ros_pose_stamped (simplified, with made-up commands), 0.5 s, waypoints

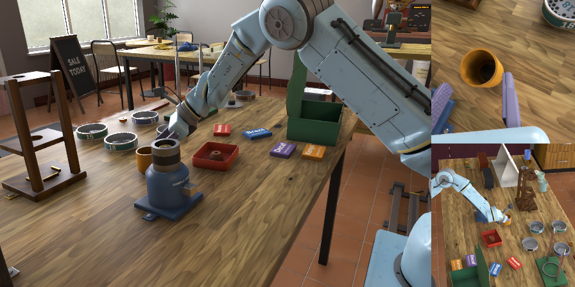R 723 -31 77, 61 44 -66, 58 -81 -1, 72. Camera 181 581 401, 48 -79 -39, -86 -52 -1
pose: {position: {x: 0.7234, y: -0.0306, z: 0.0765}, orientation: {x: -0.868, y: -0.277, z: -0.392, w: 0.129}}
gripper: {position: 0.0720}

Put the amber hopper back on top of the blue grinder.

pose: {position: {x: 0.7469, y: -0.0072, z: 0.0370}, orientation: {x: -0.868, y: -0.277, z: -0.391, w: 0.129}}
